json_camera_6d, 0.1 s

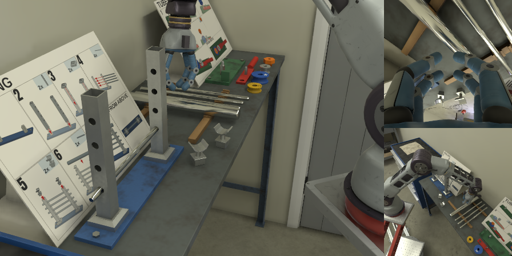R -44 -120 1156, -7 96 28, 89 -6 45, 17, tips 19 -17 146, 18 16 146, -18 17 146, -18 -16 146. Base. Camera 539, 0 -88 -47
{"arm": {"position": [-0.044, -0.120, 1.156], "rotation": [-0.443, -0.282, 0.851, 0.893, -0.062, 0.445], "gripper": 0.017, "thumb": [0.019, -0.017, 0.146], "index": [0.018, 0.016, 0.146], "middle": [-0.018, 0.017, 0.146], "ring": [-0.018, -0.016, 0.146]}, "base": [0.000, 0.000, 0.000]}

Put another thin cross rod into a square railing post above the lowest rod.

{"arm": {"position": [-0.038, -0.138, 1.204], "rotation": [-0.654, -0.260, 0.711, 0.753, -0.132, 0.644], "gripper": 0.017, "thumb": [0.019, -0.017, 0.146], "index": [0.018, 0.017, 0.146], "middle": [-0.018, 0.017, 0.146], "ring": [-0.018, -0.017, 0.146]}, "base": [0.000, 0.000, 0.000]}
